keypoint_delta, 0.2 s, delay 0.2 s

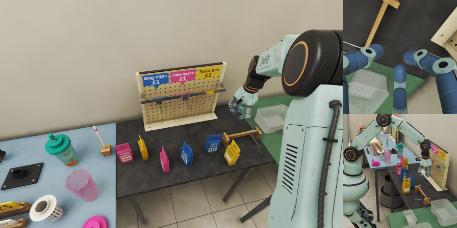R 315 554 548, -2 99 10, -22 -10 97, 24, tips 0 -32 147, 11 7 147, -12 7 147. Base. Camera 739, 0 72 69, 100 0 0

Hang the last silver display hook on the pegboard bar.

R585544497499499505501499496i500500500m500500500 B500500500
